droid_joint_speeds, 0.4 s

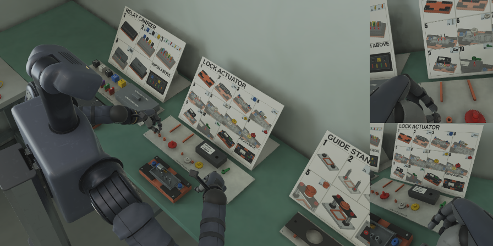R joints 18 55 -46 118 58 -38 39, 421 -112 122, -18 56 -81, 95 31 0, 14, tips 15 26 124, 15 67 125, 6 43 74, -10 40 66, -21 39 60. L joints -10 41 -20 118 0 -51 82, 466 251 59, 30 -35 -89, -86 -50 -9, 0, tips 15 -38 124, 17 -55 125, 6 -44 69, -10 -41 62, -21 -39 56. Torso joints 846. Camera -113 -804 1388, 38 56 -73, 82 -57 -1

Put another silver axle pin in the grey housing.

[0.00, 0.00, 0.00, 0.00, 0.00, -0.01, 0.00, 0.85, 0.000, 0.000, 0.000, 0.000, 0.000, 0.000, 0.000, 0.000, 0.000, 0.000, 0.000, 0.000, 0.000, 0.000, 0.000, 0.06, 0.02, -0.37, 0.30, 0.02, -0.03, -0.23, 1.00, 0.000, 0.000, 0.000, 0.000, 0.000, 0.000, 0.000, 0.000, 0.000, 0.000, 0.000, 0.000, 0.000, 0.000, 0.000, -0.002]
